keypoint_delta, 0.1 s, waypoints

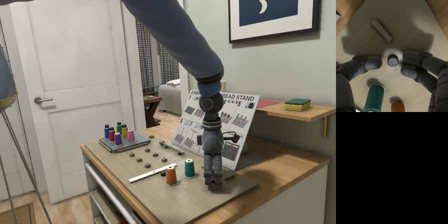R 124 400 726, -1 100 0, -20 0 -98, 35, tips 0 -29 159, 15 28 160, -15 28 160. Camera 422, -2 21 98, 100 8 0

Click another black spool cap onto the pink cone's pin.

R499504500500500494502500503t500500500i500500500
